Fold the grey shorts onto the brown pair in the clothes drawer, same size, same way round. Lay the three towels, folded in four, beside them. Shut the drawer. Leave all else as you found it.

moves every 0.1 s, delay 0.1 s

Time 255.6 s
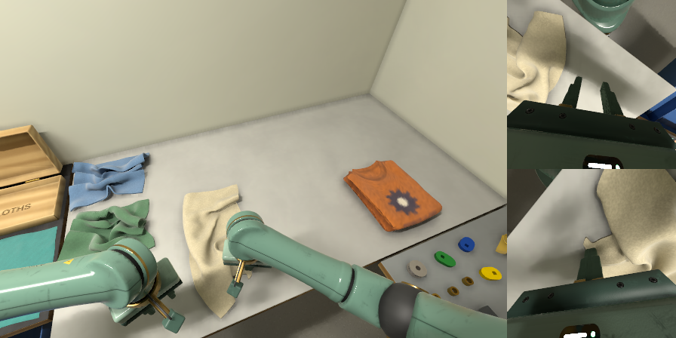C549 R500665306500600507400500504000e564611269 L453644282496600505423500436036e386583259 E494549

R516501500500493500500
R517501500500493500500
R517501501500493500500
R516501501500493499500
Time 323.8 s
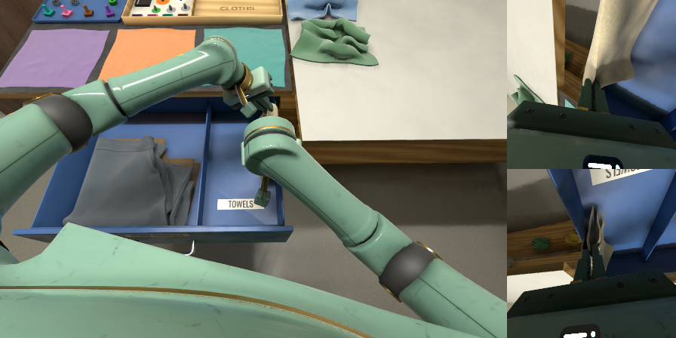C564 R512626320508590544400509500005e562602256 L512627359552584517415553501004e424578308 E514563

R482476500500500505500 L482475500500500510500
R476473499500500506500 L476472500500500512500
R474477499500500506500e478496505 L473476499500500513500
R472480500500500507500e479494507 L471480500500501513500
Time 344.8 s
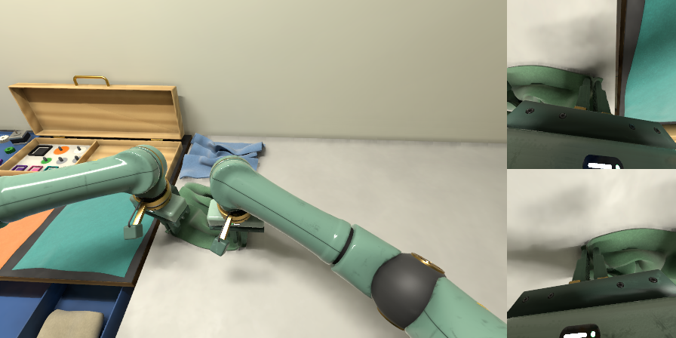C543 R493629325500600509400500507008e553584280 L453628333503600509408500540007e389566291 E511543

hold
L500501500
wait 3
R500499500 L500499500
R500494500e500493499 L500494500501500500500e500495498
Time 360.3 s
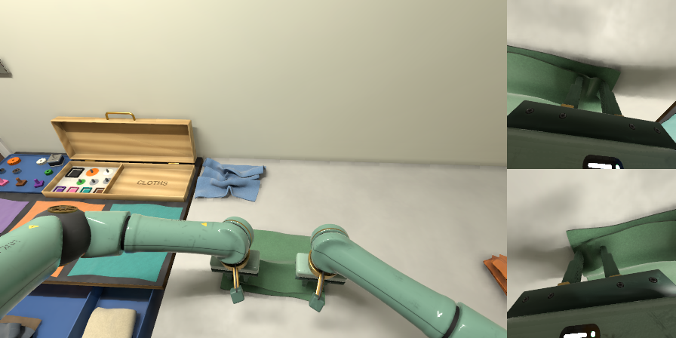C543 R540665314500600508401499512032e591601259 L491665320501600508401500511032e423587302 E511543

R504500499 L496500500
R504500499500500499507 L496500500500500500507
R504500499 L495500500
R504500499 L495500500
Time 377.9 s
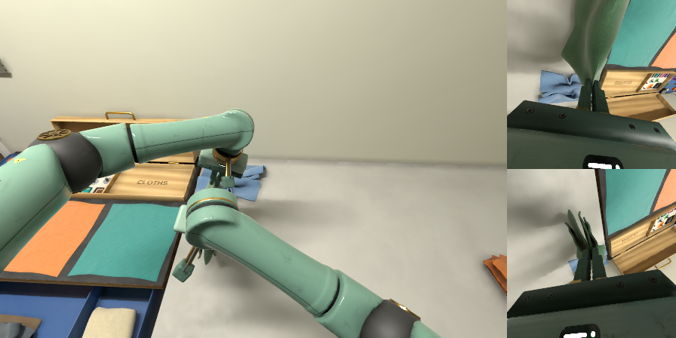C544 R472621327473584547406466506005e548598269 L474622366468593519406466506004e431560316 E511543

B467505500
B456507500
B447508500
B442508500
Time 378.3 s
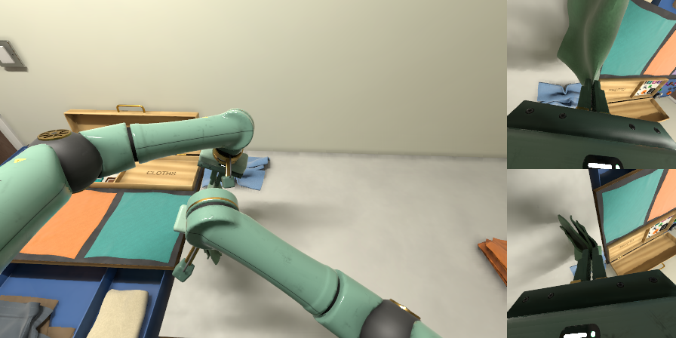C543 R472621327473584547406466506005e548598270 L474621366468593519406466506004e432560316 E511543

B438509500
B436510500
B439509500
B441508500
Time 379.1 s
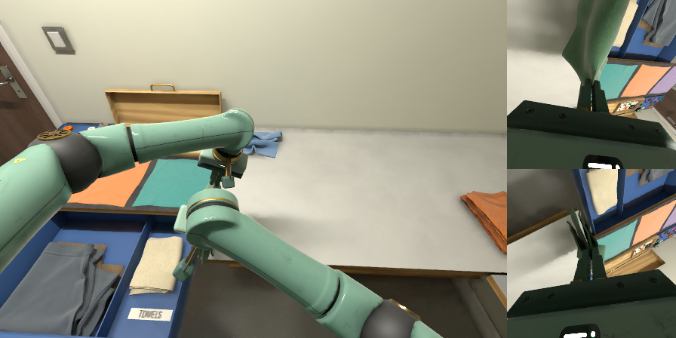C543 R472621328473584547406466506005e549598271 L474621366468593519406466506004e432560318 E511543

hold
B498503500
B499508500
B499515500
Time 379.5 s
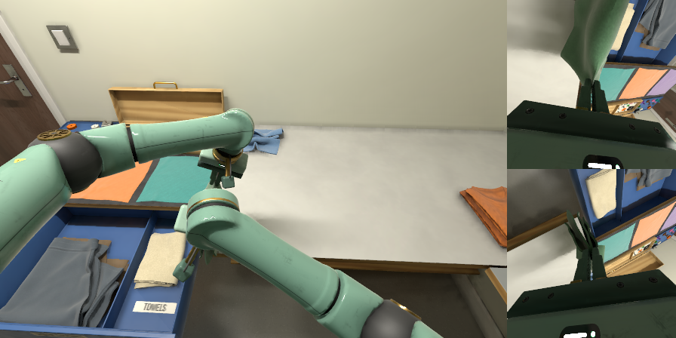C543 R472621327472584547406465506005e548598270 L474621366467593519406466506004e432560316 E511543

B498521500
B497527500
B496532500
B496536500
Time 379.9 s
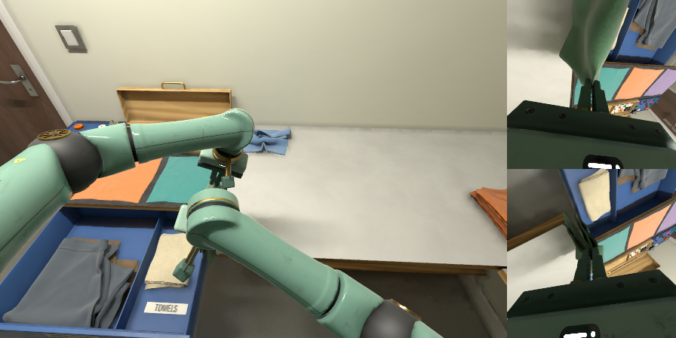C543 R472621327472584547406466506005e548598270 L474621366468593519406466506004e431560317 E511543

B495540500
B494544500
B494547500
B494549500
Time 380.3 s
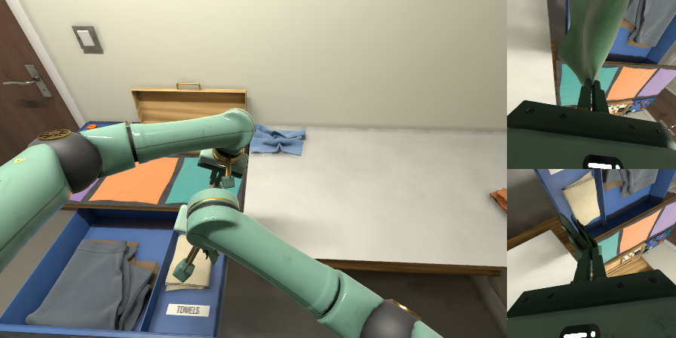C543 R472621327472584547406466506005e551598270 L474621366468593519406466506004e434560317 E511543

B494550500
B494550500
B494550500
B493549499
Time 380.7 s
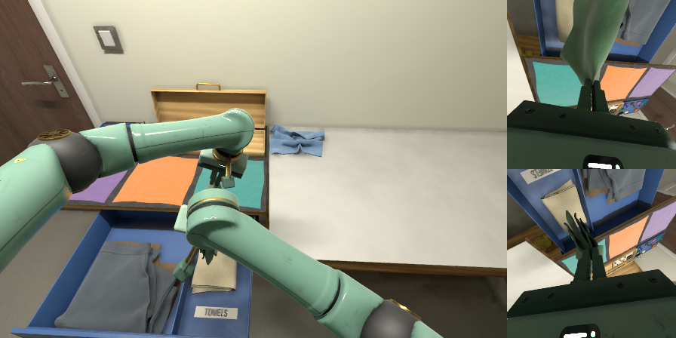C543 R472621327472584547406466506005e548598270 L474621366468593519406466506004e432560317 E511543

B494547499
B494544500
B495539500
B496535500
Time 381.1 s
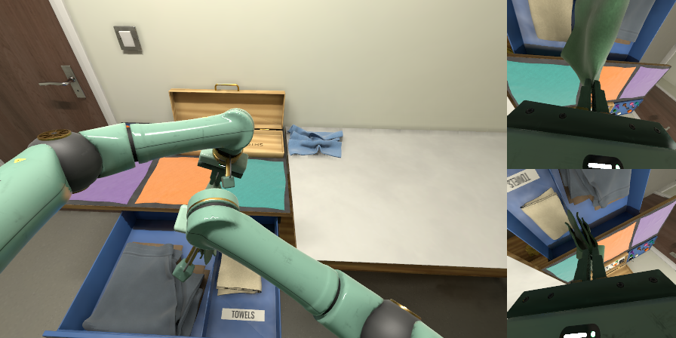C543 R472621327473584547406466506005e549598270 L474621366468593519406466506004e432560317 E511543

B496530500
B496525500
B497520500
B499514500
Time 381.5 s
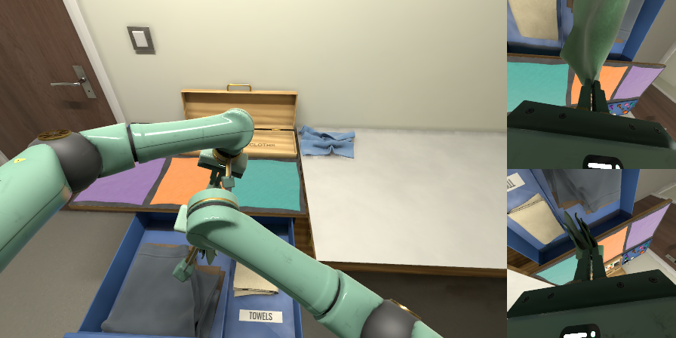C543 R472621327473584547406466506005e549598270 L474621366468593519406466506004e432560317 E511543

B500507500
hold
hold
hold
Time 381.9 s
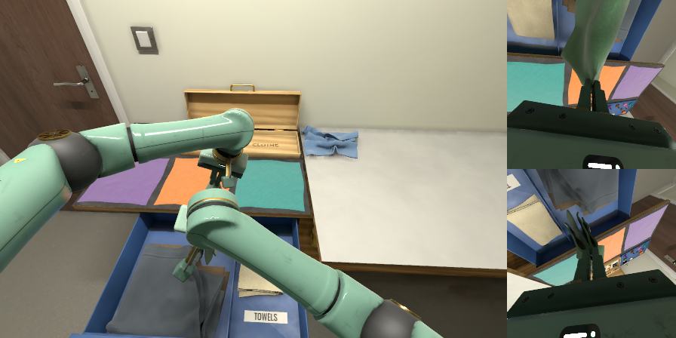C543 R472621327472584547406466506005e548598270 L474621366468593519406466506004e431560317 E511543

hold
hold
hold
hold
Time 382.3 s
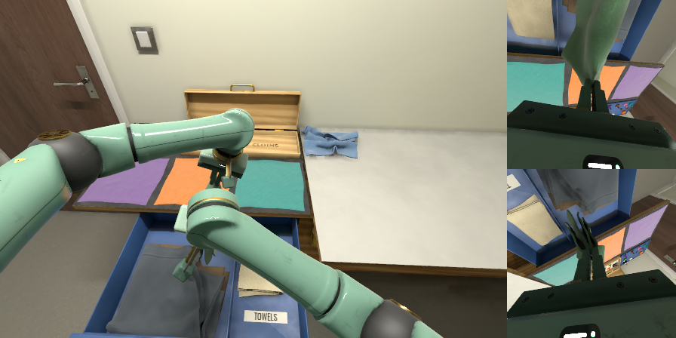C543 R472621327472584547406466506005e548598270 L474621366468593519406466506004e432560317 E511543

E500502
E500516
E500540
E500562
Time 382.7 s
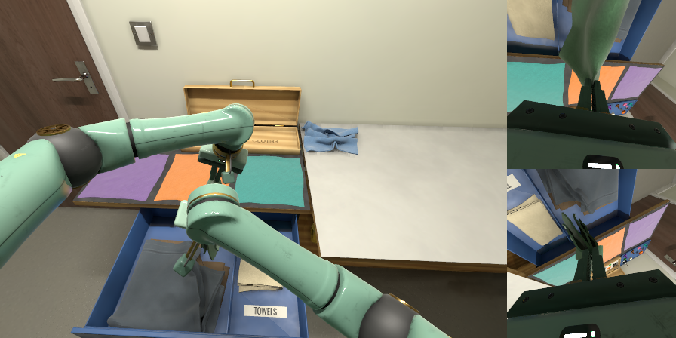C547 R472620328472584547406466506005e548597271 L474620367468593519406466506004e432559317 E511546

E500566
E500548
hold
hold
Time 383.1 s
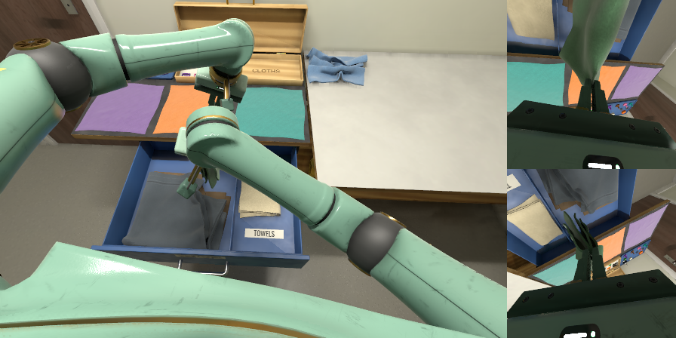C560 R472615331472584547406466506005e548592274 L474616370468593519406466506004e432554321 E511560

hold
hold
hold
hold
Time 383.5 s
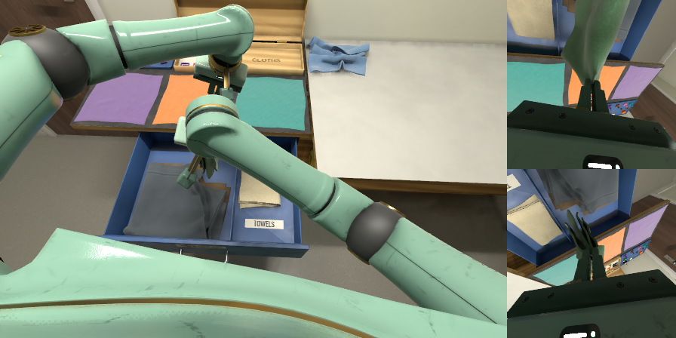C561 R472615331472584547406466506005e548592274 L474615370468593519406466506004e432554321 E511560

hold
hold
hold
hold
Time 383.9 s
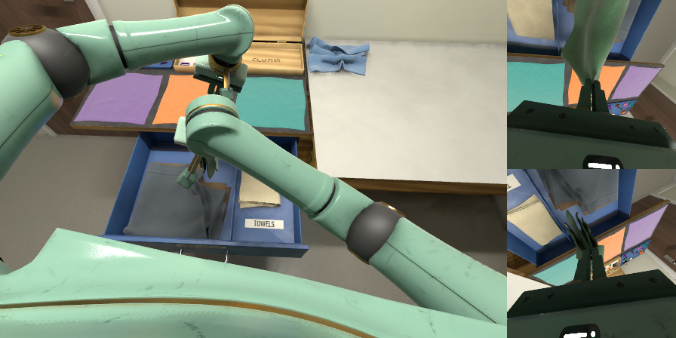C561 R472615331472584547406466506005e548592274 L474615370468593519406466506004e432554321 E511560

hold
hold
hold
hold
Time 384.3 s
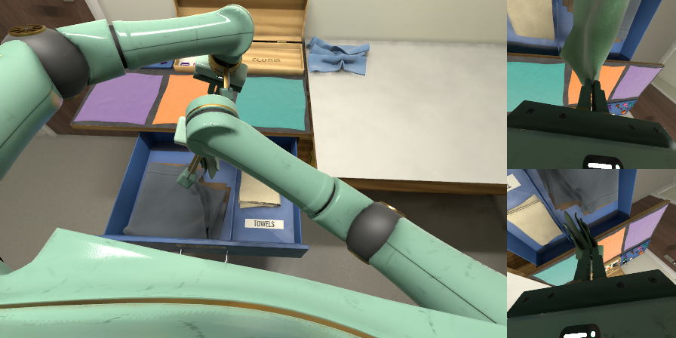C561 R472615331473584547406466506005e548592274 L474615370468593519406466506004e432554321 E511560

hold
hold
hold
hold
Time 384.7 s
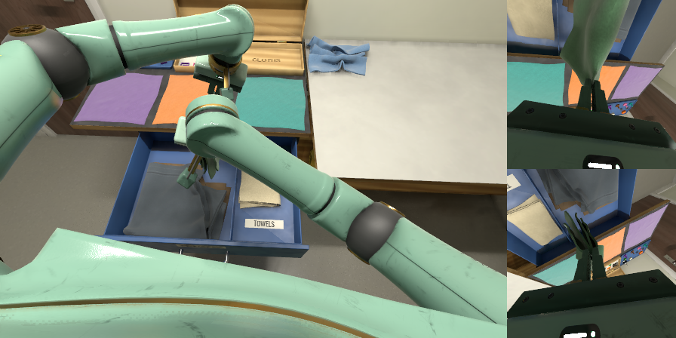C561 R472615331472584547406466506005e548592274 L474615370468593519406466506004e432554321 E511560

hold
R500502500 L500502500
R500508500e500509501 L500508500e500508501
R500515499e500518501 L500515499e498516503
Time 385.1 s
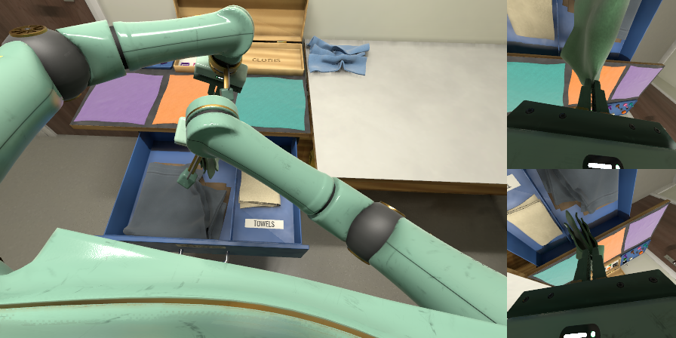C561 R472616331472584547406466506005e548592274 L474616370468593519406466506004e432555321 E511560

R500521500e500524501 L500522500e498522504
R500525500e501524501 L500525501e499523504
R500526499e501524501 L500526500e499524504
R500523499e501524501 L500523499e498522504
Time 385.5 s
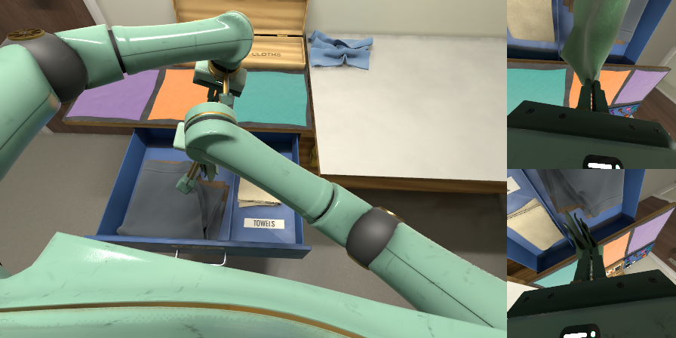C561 R471617328472584547406466506005e548593271 L474618367468593519406466506004e431554319 E511560

R500520499e500523502 L500520499e498520505
R500519500e500523502 L500519499e498519505
R500519500e499523502 L500519500499500500500e498519505
R500520499e499523502 L500520500e498519505
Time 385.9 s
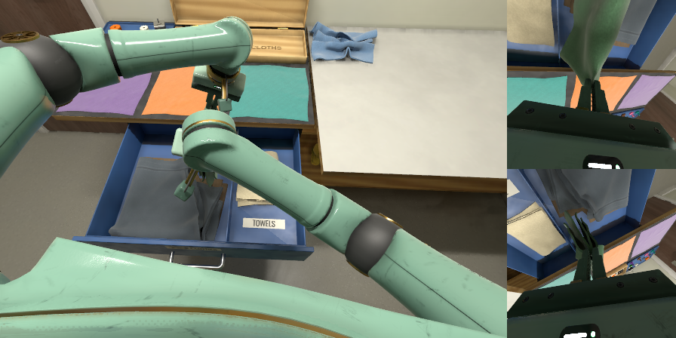C561 R471617325472584547406466506005e547594269 L473618364468593518406466506004e429554318 E511560

R500519499e500523502 L500519500e498518506
R500519500e500523502 L500519499e498518506
R500519500e499523503 L500518499500500501500e497518506
R500517499e499523503 L500516500e497516507
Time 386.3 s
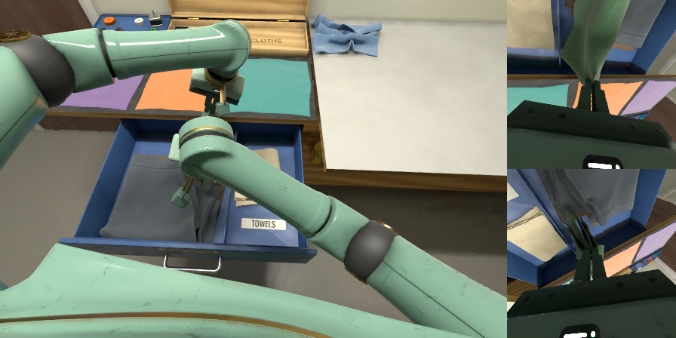C561 R470617322472584547406466506005e547596267 L473617361468593519406466506004e427554318 E511560

R500513499e497523503 L500513500e496513507
R500506499e497515502 Le497506505
hold
L500498499501500500500
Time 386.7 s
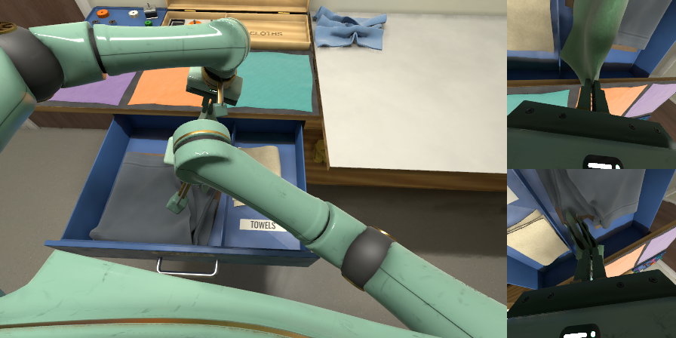C561 R470614320472584547406466506005e545596265 L472614359468593519406466506004e426551317 E511560

hold
R500501500
hold
hold
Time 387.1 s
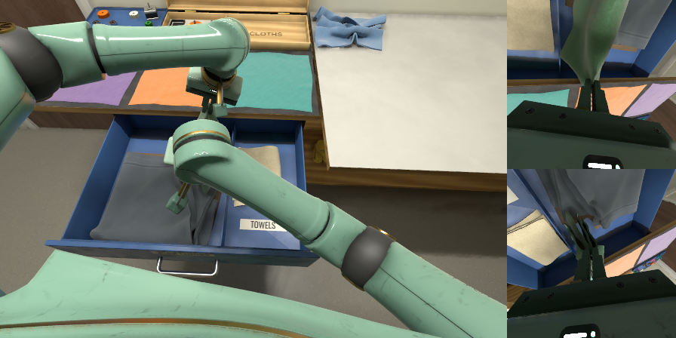C561 R470615320473584547406466506005e545596266 L472615359468593519406466506004e425552317 E511560

R497502499500500501500 L497502499500500501500
R492506499500500502500 L492506499500500502500
R490509498500500503500 L491509499500500503500
R492511498500499503500 L493511498501500503500
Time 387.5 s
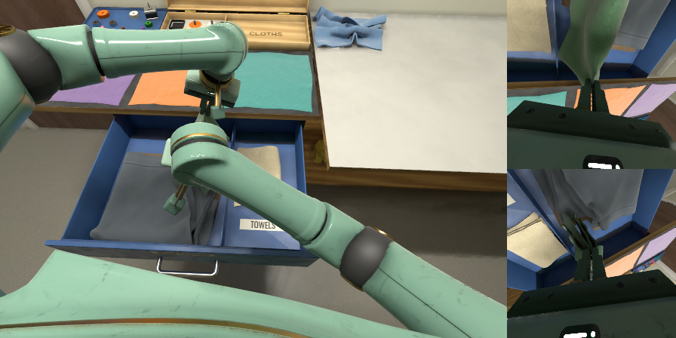C561 R467617319470583547407463506005e545597265 L469618358465592519407463506004e425553317 E511560

R496513498500499504500 L496513498501500503500
R498514499499500504500 L498514499
R500515499499500503500 L500516499500500502500
R503516499500499503500 L503517499500500503500
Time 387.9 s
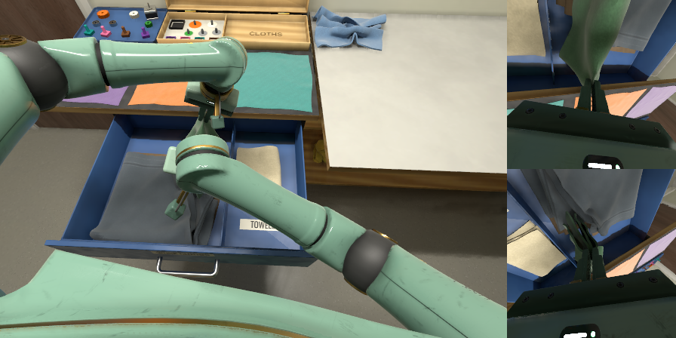C561 R466623319467582546409460506005e547598264 L468624358463591519408461506004e426556317 E511560

R504512499 L503513499
R502505499500500502500 L502504500501500501500
hold
hold
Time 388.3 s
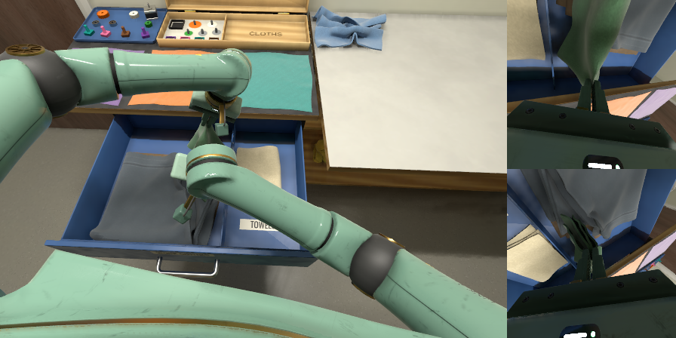C561 R467626319465581546410458506005e550599263 L469627358461590520409459506004e428558316 E511560

hold
hold
hold
hold
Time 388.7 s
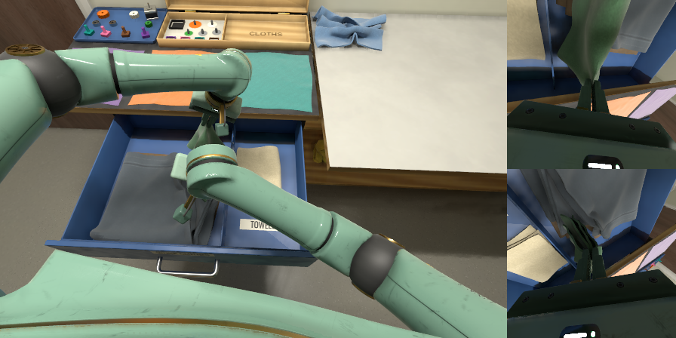C561 R467626319465582546410458506005e550599263 L469627358461590520409459506004e428558316 E511560

hold
hold
hold
R501500499 L501500499
R508502499500500500500 L508503499
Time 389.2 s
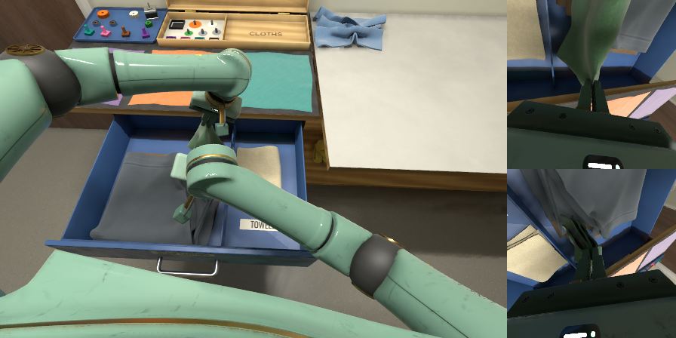C561 R467626319465581546410458506005e550599263 L469627358461590520409459506004e428558316 E511560

R515504499500500499500e514502500 L515506498
R518505498 L518507498
R520507498500500499500 L520507498
R527511498499500497500 L528510498500501498500
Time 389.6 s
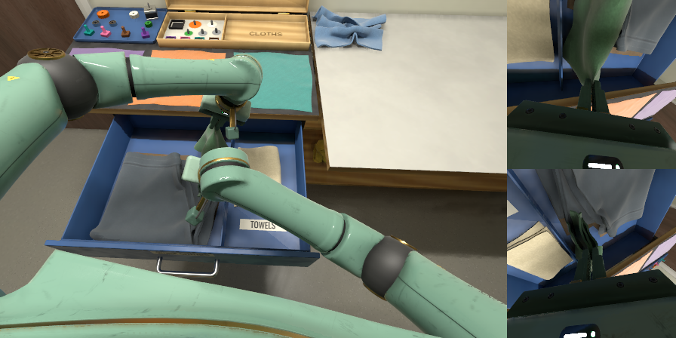C561 R474629319466582546409459506005e556601262 L477630357461590519409459505004e436560317 E511560

R535514497498499496500 L535514498500501496500
R535516497498499497500 L535516497500500496500
R532516498498500498500e527501495 L531516497
R529516498498500498500 L529515497501500498500
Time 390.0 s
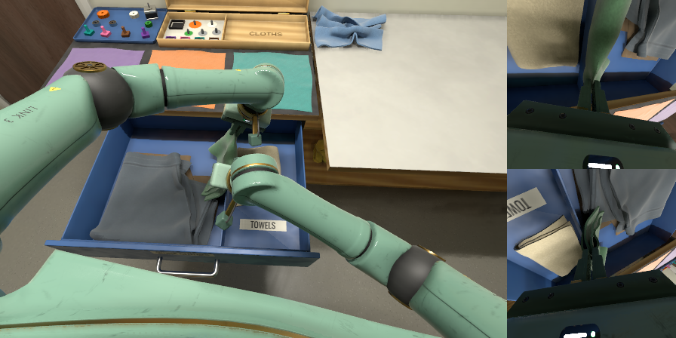C561 R488636318469585544407463506005e568602259 L491637357465592519407463506004e448565315 E511560

R529516498498499497500 L529516497501500497500
R529517498498499494500 L529516498500501494500
R526517498498500492500 L527515498500501492500
R516511498498500494500 L517509499500500494500
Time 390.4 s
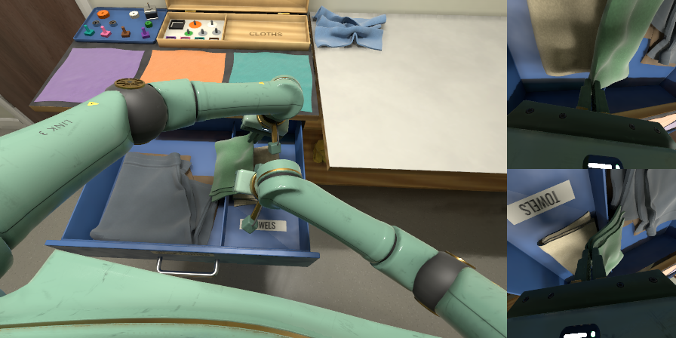C561 R500643317475588541405470506005e576602257 L503644356471594519405470506004e459569312 E511560

hold
hold
hold
L500499500500500499500
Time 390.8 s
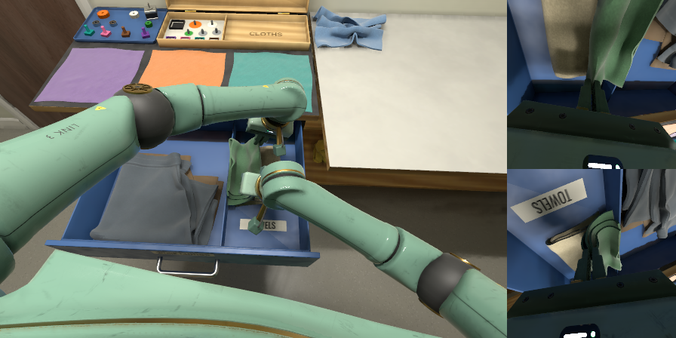C561 R502644317477589540404473506005e576602257 L505645356473595519404472506004e460570311 E511560

hold
hold
R499500499 L499500499
hold
hold
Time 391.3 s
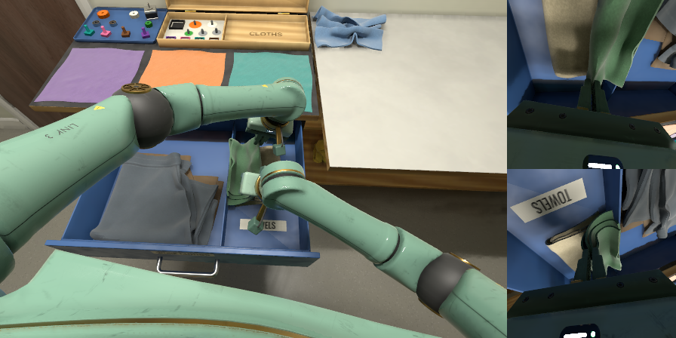C561 R502644317477589540404472506005e576602257 L504645356474595519404472506004e459570311 E511560

hold
R507503499500500496500 L506502499500500496500
R513506499500500492500 L513505499500500492500
R515508499499500491500 L515507499500500491500
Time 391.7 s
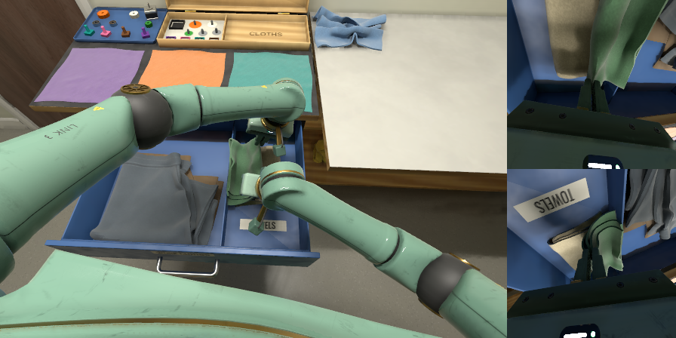C561 R505646316482590540403478506005e576602257 L507646355479596519403477506004e459570311 E511560

R514508499499500491500 L515507499499500491500
R514508499499500491500e501498504 L514507498499500491500
R514508498498500491500 L514507498500500491500
R515508499498500491500 L514506499500500491500
